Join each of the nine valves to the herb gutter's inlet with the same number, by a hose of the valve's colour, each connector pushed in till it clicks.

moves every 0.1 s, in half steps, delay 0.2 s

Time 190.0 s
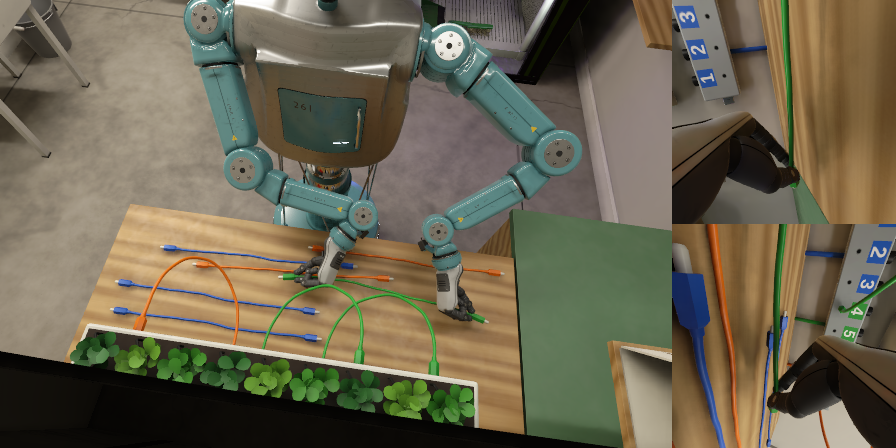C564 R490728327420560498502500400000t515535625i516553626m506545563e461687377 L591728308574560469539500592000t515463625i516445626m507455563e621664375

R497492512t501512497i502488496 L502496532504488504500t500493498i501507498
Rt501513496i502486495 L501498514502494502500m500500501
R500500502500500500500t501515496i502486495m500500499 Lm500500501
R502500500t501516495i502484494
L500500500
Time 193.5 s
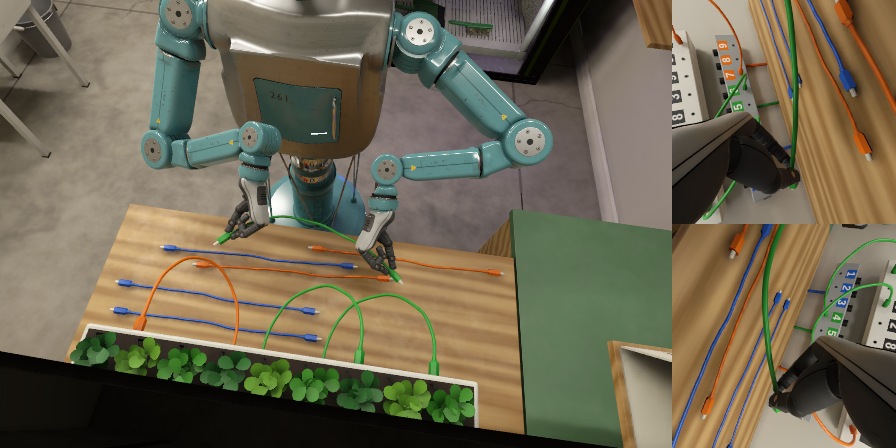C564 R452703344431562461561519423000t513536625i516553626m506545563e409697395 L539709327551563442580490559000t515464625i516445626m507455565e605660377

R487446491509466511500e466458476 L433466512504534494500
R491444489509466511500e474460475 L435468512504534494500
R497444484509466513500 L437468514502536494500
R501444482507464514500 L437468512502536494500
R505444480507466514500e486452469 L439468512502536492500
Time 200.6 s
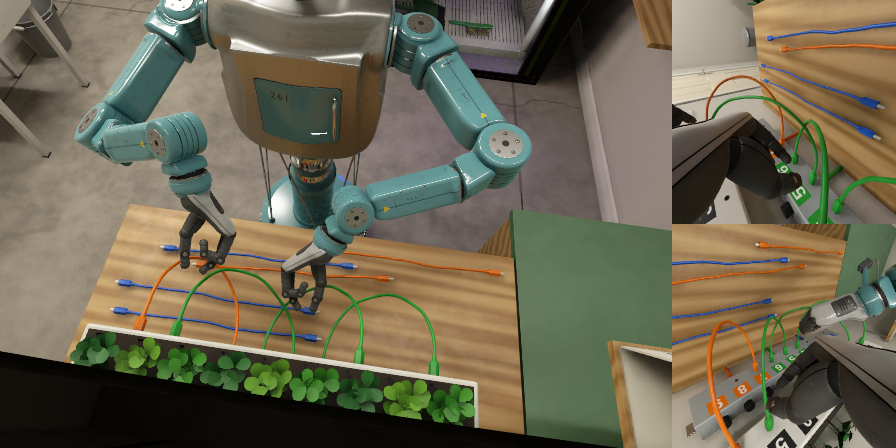C564 R449663312458555428586550489007t515531624i515563625m507544574e397658375 L496690303507562422596474488007t515469624i515437625m506456574e582643357

R495510588500510496500e469496518 L516514603498488500500e519518513
R480528573498520492500e462502526 L509524580496480502500
R465542556495528490500 L501530552496474504500
R454554535493534488500 L498534530496470504500
R449554519491536487500 L495532518494470504500
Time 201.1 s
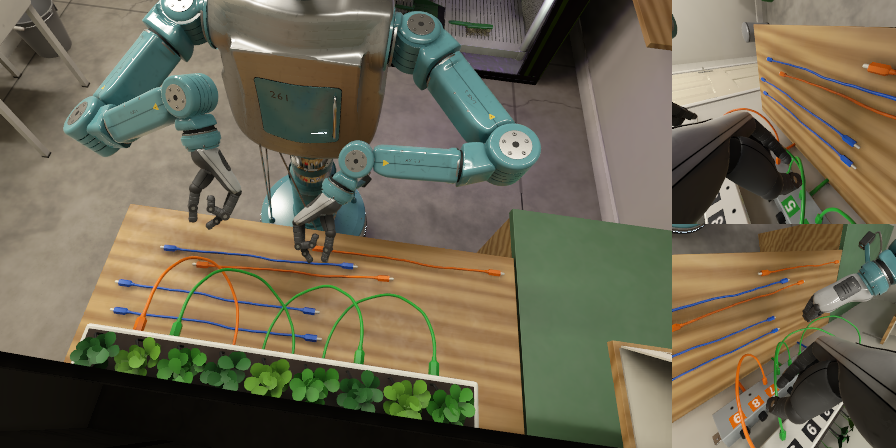C564 R446667334454555431586546479007t515531624i515563625m507544574e389660380 L501693328514560421597475498007t515469624i515437625m506456574e589647361

R449554513491536487500 L495534510494470504500
R451554511491534489500 L494536506494470504500
R450554509491534489500 L494536504492468504500
R448554509491536489500 L494536504492468504500
R448554509491536487500 L494536504492468504500
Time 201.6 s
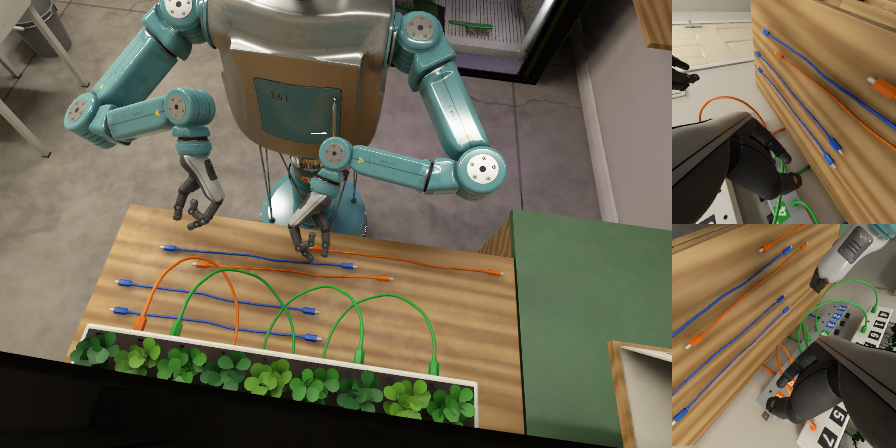C564 R433681340440556443579534449007t515531624i515563625m507544574e380670392 L500702331533557425595480526007t515469624i515437625m506456574e579659358

R448554509491536487500 L494536504494468504500e448540499
R448554509491536489500 L494536504494468504500e448538501
R448554509491534489500 L494536504492466504500e448538507
R448554509491534489500e489524553 L494538504492466506500e451540511
R446554509491536487500 L494536504492468506500
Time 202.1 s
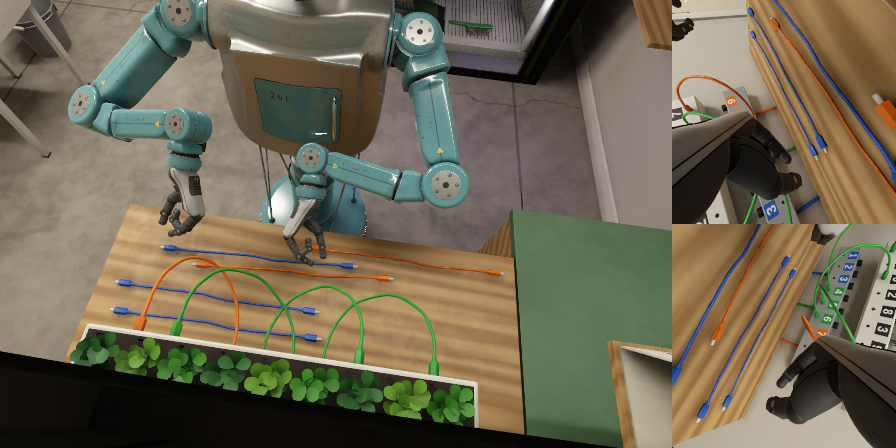C564 R419695343431560460561520424007t515531624i515563625m507544574e374678406 L500712333551555434583487554007t515469624i515437625m506456574e565671357

R448554509491536487500 L494536504494468504500
R446552507489536489500 L494536502494468504500
R446554509491534489500 L492536504492468504500
R446554509491534489500 L494534502492470506500e467568550
R450550509491534489500 L496534502494470506500e474584570
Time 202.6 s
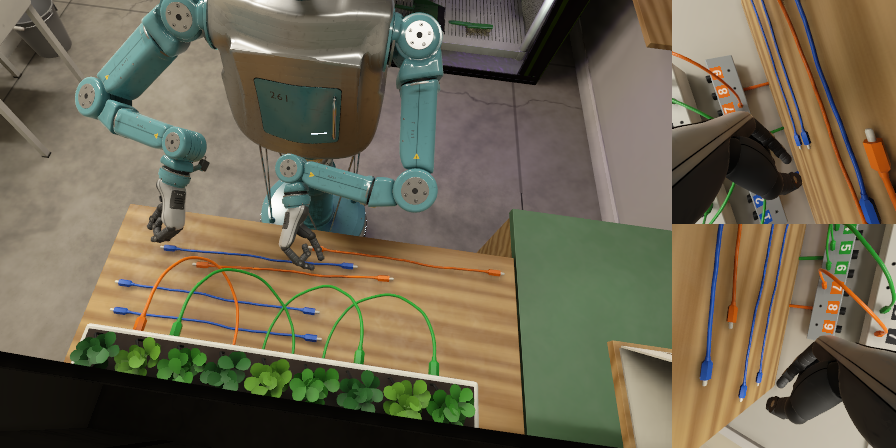C564 R403711346428566480532507406007t515531624i515563625m507544574e371683420 L499722335568554450561495579007t515469624i515437625m506456574e551683362

R456546509491530489500 L500534502494472504500e474572568
R464536506493524490500 L498524502494478502500e475544546
R474524504496516494500 L498516502496486500500e482526529
R488512501498508498500 L500508500498494500500
R496504500
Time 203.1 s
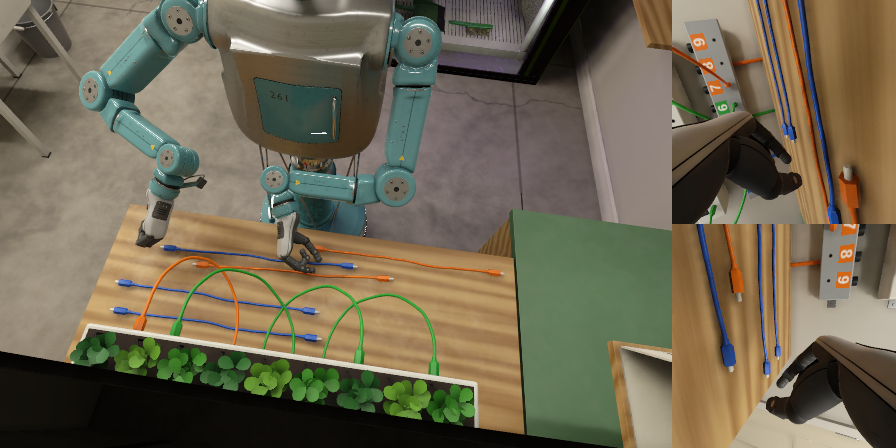C564 R393722348431572492510499400007t515531624i515563625m507544574e371685425 L498729336575555464543501590007t515469624i515437625m506456574e545697375

hold
hold
B501500500
B506500500
B513500500
B515500500
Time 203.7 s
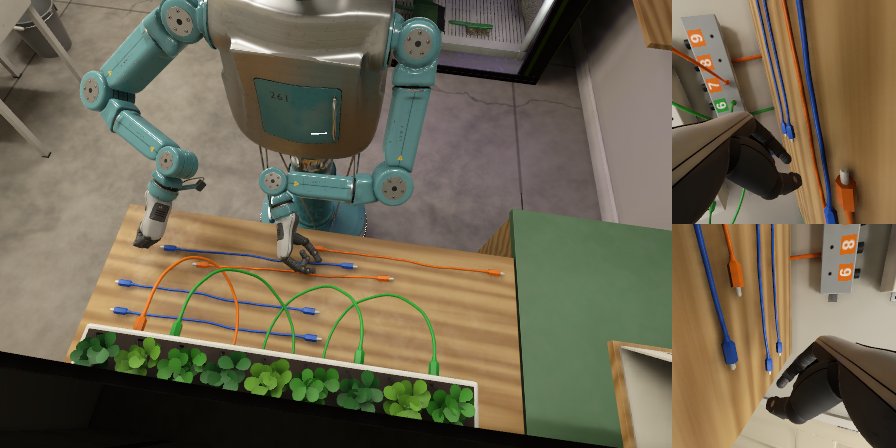C564 R392722348431572493508498400007t515531624i515563625m507544574e371685426 L498729335576554464542501591007t515469624i515437625m506456574e544698376

hold
hold
hold
hold
hold
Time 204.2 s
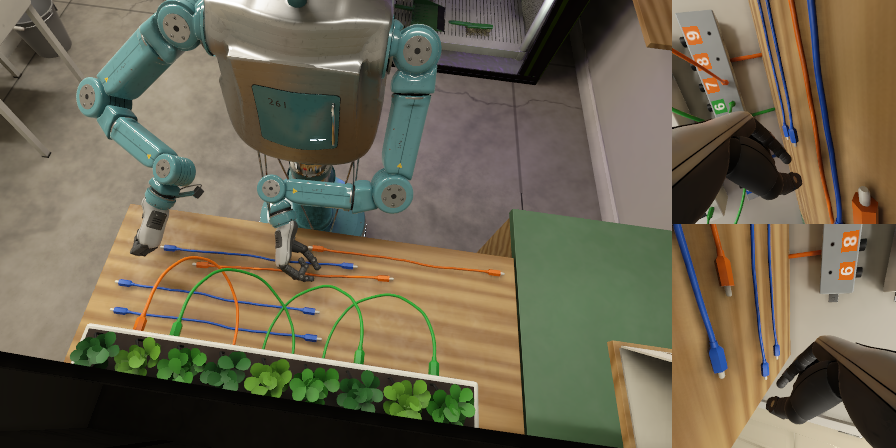C564 R392722344431572493508498400007t515531624i515563625m507544574e370685421 L498729331576554464542501591007t515469624i515437625m506456574e543698372

hold
hold
R497502482 L497500482
R496504460 L494502460
R492506436 L492502436
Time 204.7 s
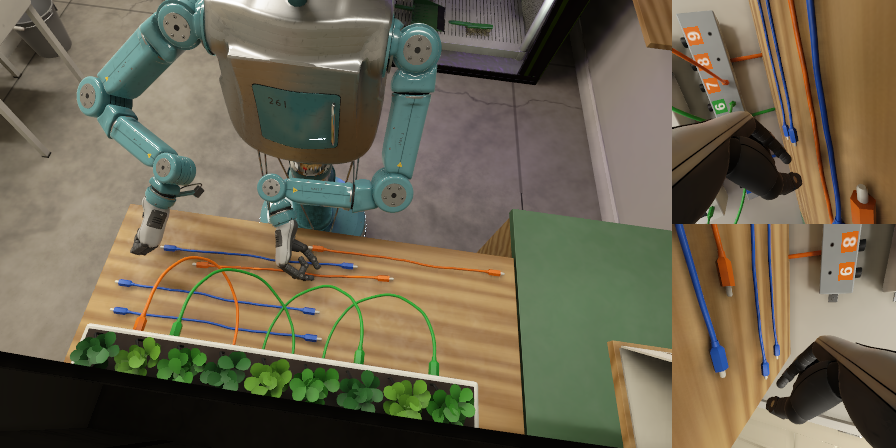C564 R392722344431572493508498400007t515531624i515563625m507544574e370685421 L498730331576554464542501591007t515469624i515437625m506456574e543698372

R491508418 L489502421
R488508407 L486502409
R488508403 L486504405
R488506407 L486502407
R491506412 L487502413e465464478
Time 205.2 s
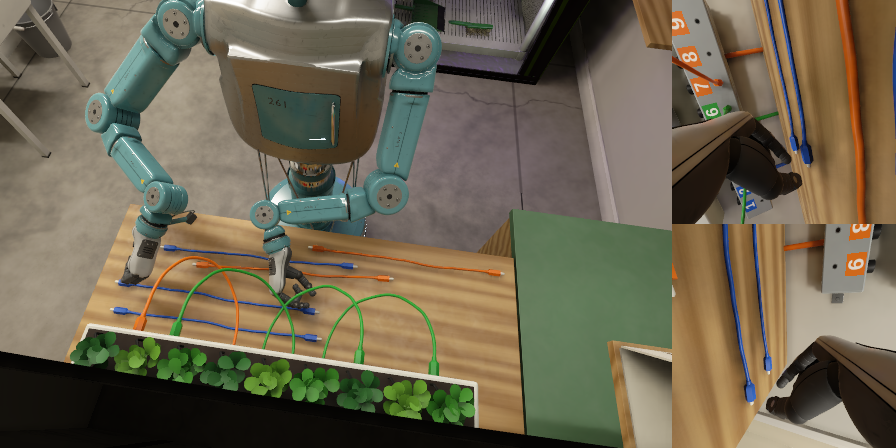C564 R389724324431572494507498400007t515531624i515563625m507544574e376688411 L495730312576554465541501591007t515469624i515437625m506456574e539694368

R492506432 L490502430e469464478
R493504452 L493500452e479470481
R497502476 L497500478e491482489
L500500492
L500500500
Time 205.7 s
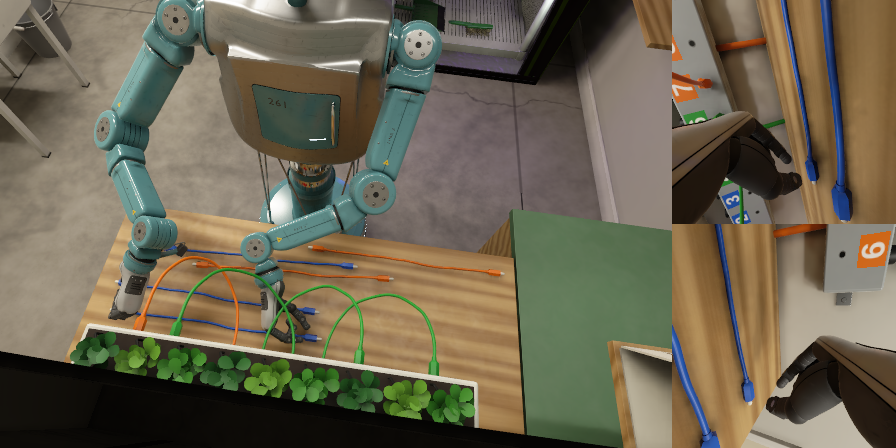C564 R387726306431572494507498400007t515531624i515563625m507544574e384688398 L492731294576554465541501591007t515469624i515437625m506456574e530686363

hold
R500502500
R504510502500496504500 L500502500500498502500
R508522502498492508500 L500504500500496502500
R510534501499490516500 L500510500e490494497
R510542503497492522500 L498518500500498500500e488492499
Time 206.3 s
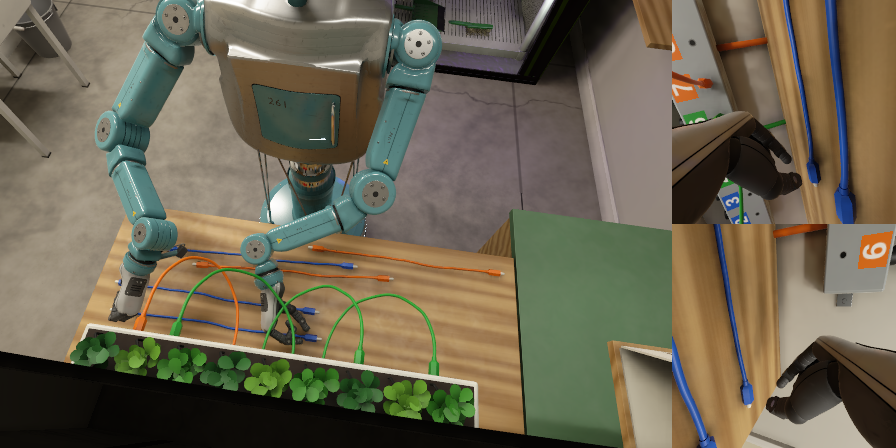C564 R387727306430571493509498400007t515531624i515563625m507544574e385688398 L492731293576555465541502591007t515469624i515437625m506456574e530685362

R508540502497494524500 L500524498498498500500e486498503
R504534500497498522500 L500526500
R502528500497500516500 L500524500
R502524502 L498522500
R500514502
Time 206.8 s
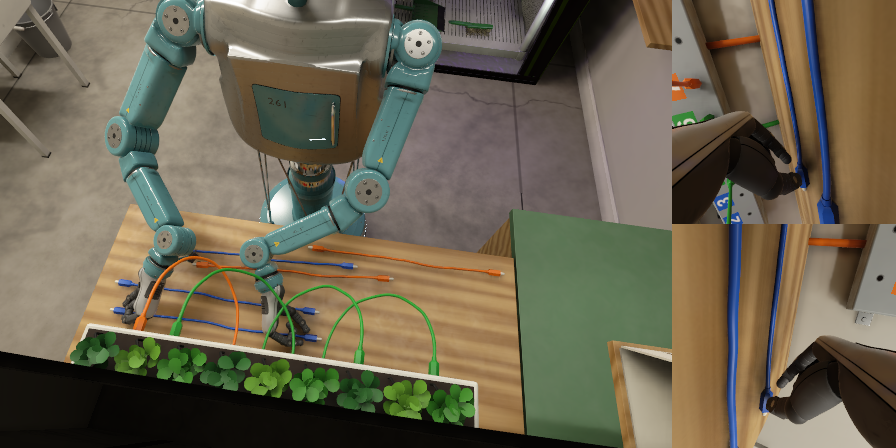C564 R389735306419557487515499401007t515531624i515563625m507544574e389692398 L492736293577555466539502592007t515469624i515437625m506456574e527684363

R500506500500500500500
L500502500
hold
Rt502500500
hold
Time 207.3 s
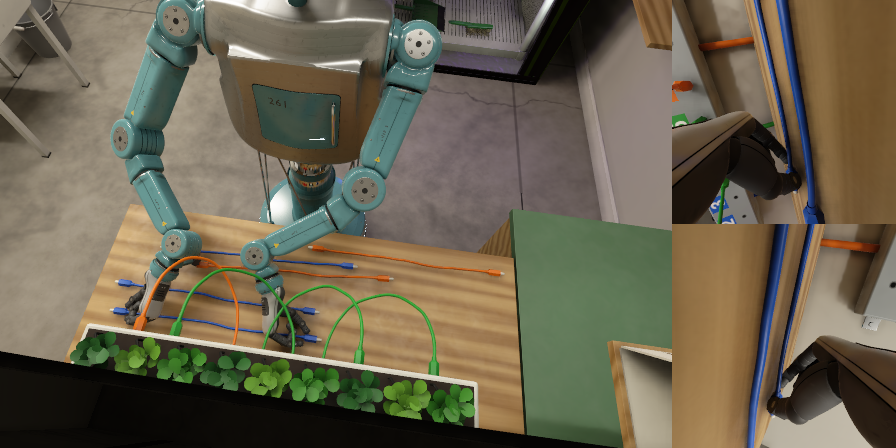C564 R389738306417554487515498401007t514531624i515562625m507544574e391694398 L492738294576555466539502592007t514469624i515437625m506456574e525685364

L502502500
Lt502500500
Rt503500500
L500504498
Rt503501501
Lt503500500
Rt502505500i501496500 Lt501495500i500504500
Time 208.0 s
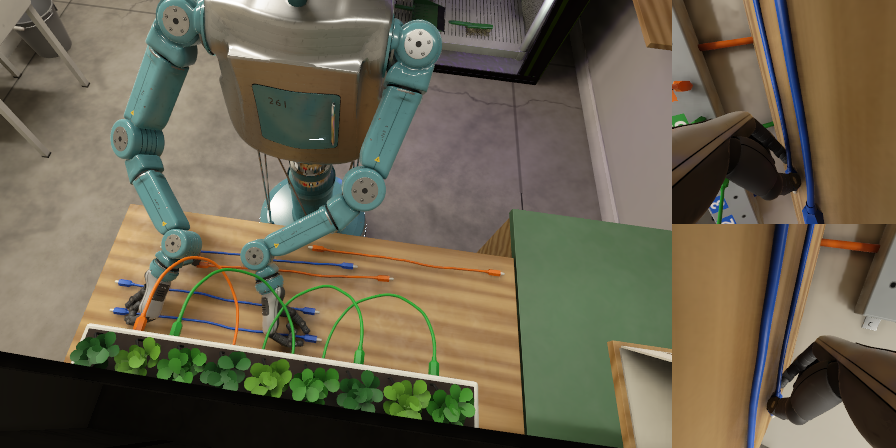C564 R389738306417554487515498401007t514531624i515562625m507544574e391694398 L492739294577555466539502592007t514469624i515437625m506456574e525685364

Rt501506500
Rt501507499i500496500 Li500505500
Rt501506500i501495500 L502504500t501495500i501506500
Rt501506500i501494500 Lt501495500i501506500
Rt501504499i501496499 Li501504499
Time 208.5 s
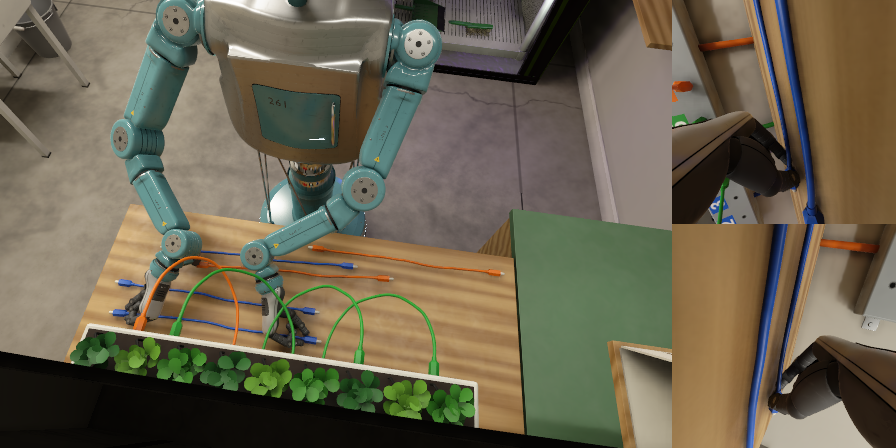C564 R389738306417554486515498401001t514536625i515560626m507544574e391694398 L492738293576555466539503592003t514465624i515439626m506456574e525685364

Rt501510497i501489497m500500498 Lt501495499i501508498m500500499
Rt502515495i503484495m500500497 Lt501490497i502513496m500500497
Lt502487495i503517494
Rm500500497 Lm500500497
Rm500500497 Li503515495m500500497
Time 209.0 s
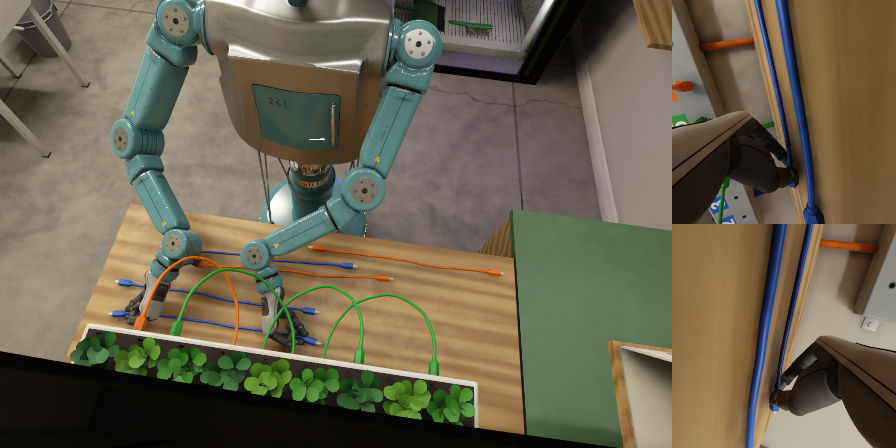C564 R389738306417554486515498401000t515539624i516558626m507544572e391694398 L492738293576555466539503592000t515462624i516442626m506456573e525685364

R498506502m500500497 Lm500500497
Rm500500497 Lm500500497
Lm500500497
Rm500500497
R498502502 L502502500m500500497
R498496502 L502496500504500500500
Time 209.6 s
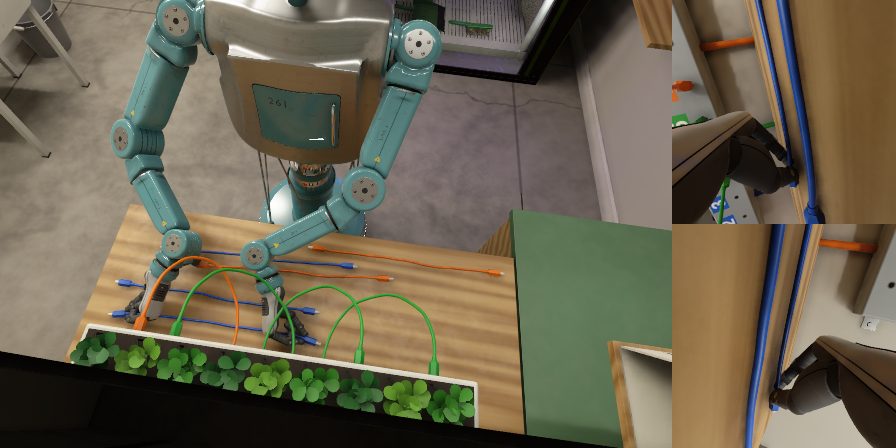C564 R389738306417554486515497401000t515540625i517558626m507544567e391694398 L492738293576554465539503592000t515461624i516443626m506456568e525685364

R498490500m500500497e492490496 L502490500m500500497
R498482500t501512496i501487495 L502482500t501490497i501512496m500500497
R498474500t500508498i500491497m500501498 L502474500t500494498i500508497m500499498
R498470500t500507498i500492497m500501500 L502470498t500495499i500507498m500499500
R498466500m500500501 L502466498i501508497m500500501
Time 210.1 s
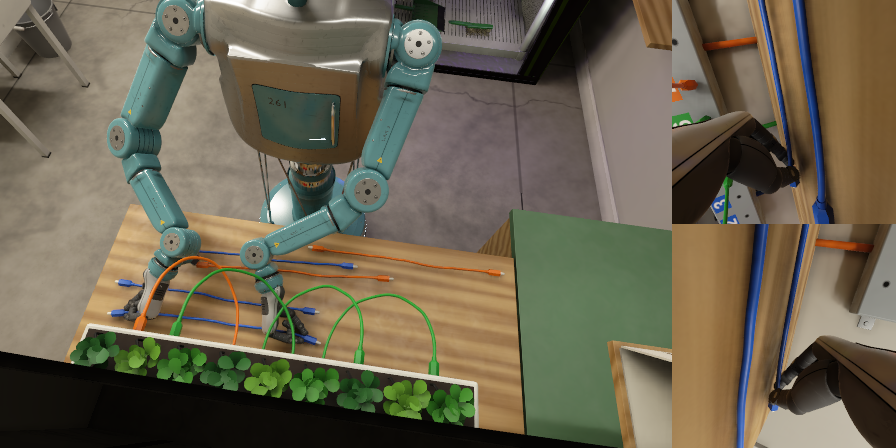C564 R389736306417555486515498401000t515539625i516557626m507544563e390692398 L492736294576555466539501592000t515462624i517443626m506456564e526685363

R498474500t501509497i502490497 L502472500t501493498i502509497
R498486500t501510497i502489497 L502486500t501491497i502511496
Rt501511496i502487496m500500499 Lt501490497i502511496m500500499
Rt501513495i502486495 Lt500489496i501513495
Rt501514495i502485495 Lt501488496i502514495
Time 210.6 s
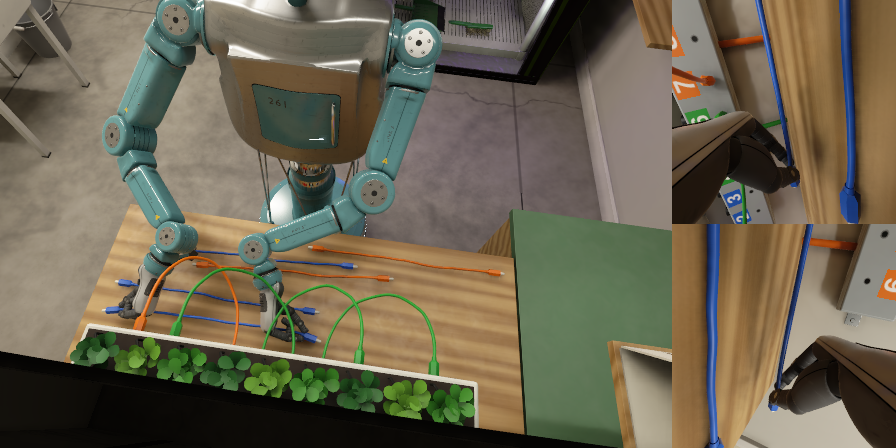C564 R389729306417555487515498401000t515539625i516557626m507544564e388691398 L492729293576555466539501592000t516462624i517444626m506456564e529683361

hold
R500500508 L502500508
R508498526502502498500 L507498524500498502500
R515494549502504496500 L515496543500498504500
R522490571504504494500t501511496i502490496 L522494563500496506500t500491498i501510497
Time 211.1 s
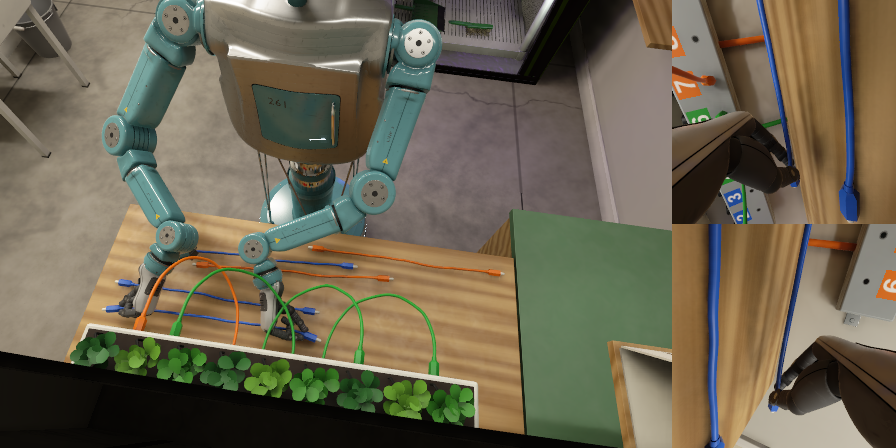C564 R389729307417555487515498401000t515539625i516557626m507545563e388691398 L492729294576555467539501592000t516462624i517444626m506455563e529683361

R527490585504504492500t501512496i502488496 L525492577502496506500t500490497i501511496e550520503
R532488592504506492500t501513495i502487495e476504541 L525490583502494506500t500489496i501512495e547518507
R536486594506504494500t501515495i502486495e480502537 L529490582502496508500t501487496i502514495e549520511
R540484592506502494500 L535490580500502508500e557520513
R551476581508496496500 L544490569498510508500
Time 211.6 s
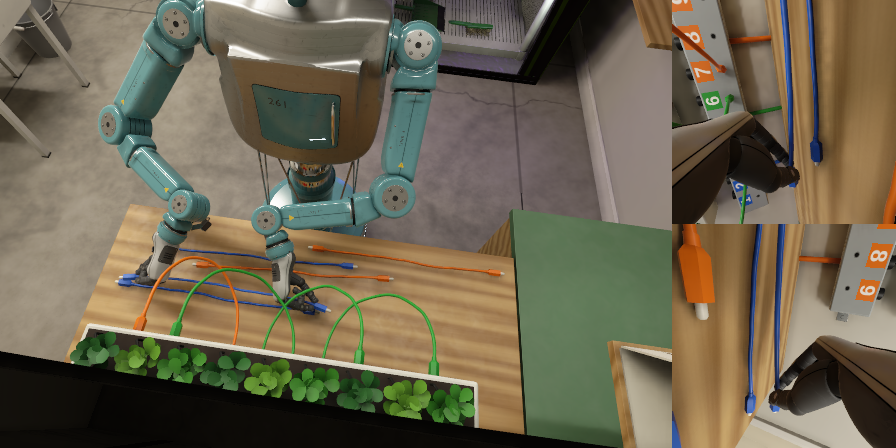C564 R396727328421560491511500401000t515539625i516557626m507545563e383692408 L498727313574560470536503593000t515462625i516444626m506455563e541688362

R566466566510484497500 L551490553496518508500
R579458545510474499500 L554490535496526508500
R584456523510468501500 L553492523494530506500
R583454507510466503500 L553492511492530506500t501488496i502512496
R580454499510464505500t501512496i502488496 L552492503492532506500t500492497i501509497
